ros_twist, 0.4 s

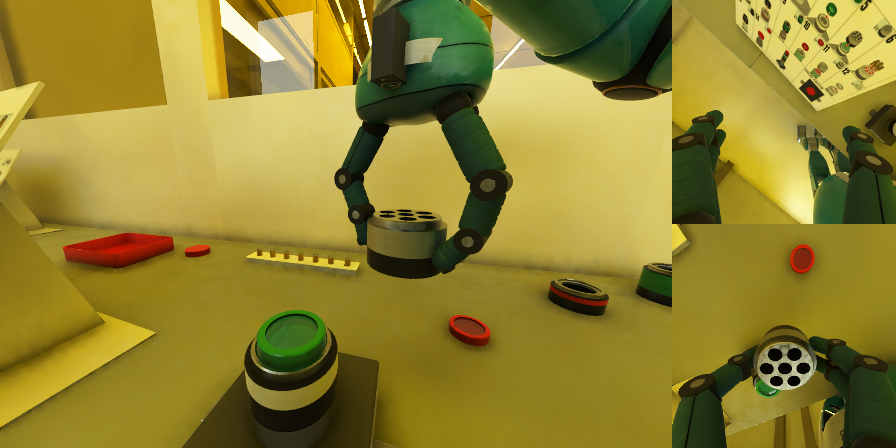R 328 -159 144, 0 0 -100, -90 -43 0, 52, tips 0 -35 145, 12 34 146, -12 35 146. L 361 328 308, 24 0 -97, 0 -100 0, 126, tips 0 75 145, 12 -74 147, -12 -74 147. Base. Camera 191 -38 194, 89 -39 -22, -40 -91 0

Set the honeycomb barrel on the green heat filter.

right_twist: {linear: {x: -0.072, y: 0.218, z: 0.031}, angular: {x: -0.02, y: -0.01, z: 0.85}}
right_gripper: {position: 0.037}
right_thumb: {thumb_x: 0.000, thumb_y: 0.000, thumb_z: 0.000}
right_index: {index_x: 0.000, index_y: 0.000, index_z: 0.000}
right_middle: {middle_x: 0.000, middle_y: 0.000, middle_z: 0.000}
left_twist: {linear: {x: 0.000, y: 0.000, z: 0.000}, angular: {x: 0.00, y: 0.00, z: 0.00}}
left_gripper: {position: 0.126}
left_thumb: {thumb_x: 0.000, thumb_y: 0.000, thumb_z: 0.000}
left_index: {index_x: 0.000, index_y: 0.000, index_z: 0.000}
left_middle: {middle_x: 0.000, middle_y: 0.000, middle_z: 0.000}
cmd_vel: {linear: {x: 0.000, y: 0.000}, angular: {z: 0.000}}
